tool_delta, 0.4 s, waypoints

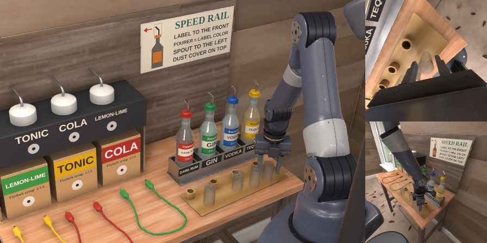R 327 1077 1439, 0 100 1, 100 0 -3, 47. Base. Camera 1125, 2 53 85, 100 -5 0

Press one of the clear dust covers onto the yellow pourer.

R500499496500500500482 B500500500
